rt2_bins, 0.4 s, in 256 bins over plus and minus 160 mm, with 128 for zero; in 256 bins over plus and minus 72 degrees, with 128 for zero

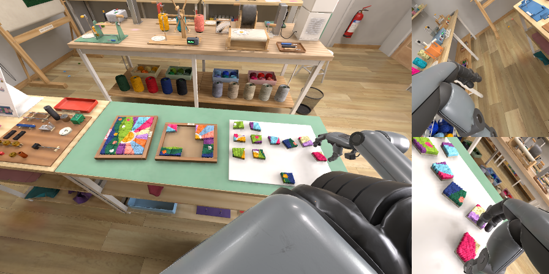R 178 -690 61, -2 -9 -100, 95 -31 1, 64, tips 16 6 123, 27 87 125, 6 88 125, -13 41 65. L 483 477 309, 0 1 -100, -39 -92 0, 96, tips 17 13 122, 29 -106 123, 6 -107 125, -18 -107 121. Base. Head -31 50. Camera 115 -40 632, 54 -33 -77, -52 -85 0

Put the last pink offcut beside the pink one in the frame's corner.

0 128 131 125 136 127 160 84 128 128 128 128 128 128 128 128 128 128 127 129 128 128 128 128 128 128 0 128 128 128 128 128 128 128 128 128 128 128 128 128 128 128 128 128
